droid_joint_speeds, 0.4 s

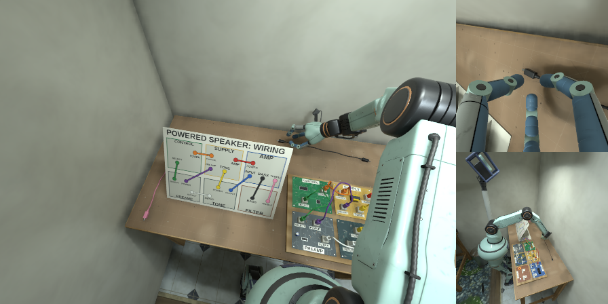R joints 11 57 85 62 47 49, 606 43 54, 22 60 -77, -26 -72 -64, 27, tips 0 -21 146, 19 11 146, -18 10 147. Torso joints 316. Base. Camera 37 224 754, 53 11 -84, 20 -98 0

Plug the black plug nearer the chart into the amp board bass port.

[-0.01, 0.03, -0.02, 0.01, -0.01, -0.01, 0.82, 0.000, 0.000, 0.000, 0.000, 0.000, 0.000, 0.000, 0.000, 0.000, 0.000, 0.000, 0.000, 0.000]
